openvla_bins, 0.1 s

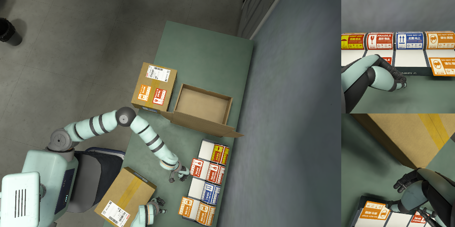R -34 473 1037, 67 47 58, -42 -41 81, 31, tips 13 18 105, 18 61 106, 4 61 105. L 62 355 1109, -14 75 65, -95 8 -30, 0, tips 12 -34 105, 18 -42 105, 3 -42 105. Base. Camera 1270, -1 -20 -98

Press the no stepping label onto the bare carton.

140 132 139 110 137 112 95 128 128 128 128 128 128 128 128 128 143 132 125 127 146 129 0 128 128 128 128 128 128 128 128 128 128 128 128
